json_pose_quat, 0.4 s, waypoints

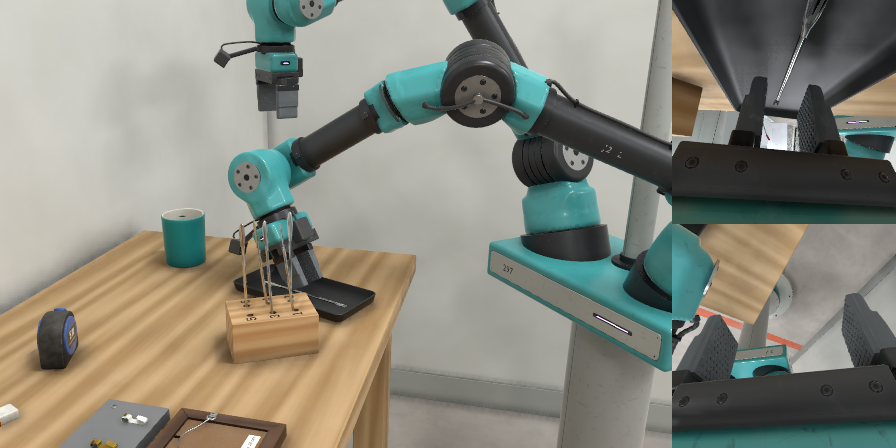R 611 -316 283, 0 0 -100, 0 -100 0, 94. L 658 -74 34, -25 43 -87, -87 -49 0, 30. Camera 1050 896 464, -40 -86 -31, -91 42 0
{"right": {"position": [0.611, -0.316, 0.283], "rotation": [0.000, -1.000, 0.000, 0.000], "gripper": 0.094}, "left": {"position": [0.658, -0.074, 0.034], "rotation": [0.129, -0.835, 0.487, 0.222], "gripper": 0.030}}

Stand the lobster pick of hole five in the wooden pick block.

{"left": {"position": [0.656, -0.069, 0.023], "gripper": 0.014}}
